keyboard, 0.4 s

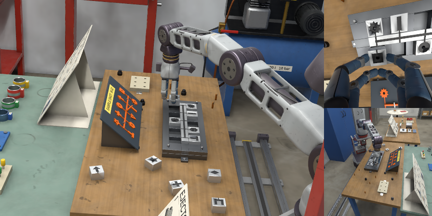R 102 891 1820, 6 100 4, -12 5 -99, 34, tips 19 -25 146, 18 25 146, -18 6 141, -18 -6 141. Base. Camera 967, 4 46 89, 100 -8 0

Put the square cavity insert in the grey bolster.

> a1 f8 q1 x15
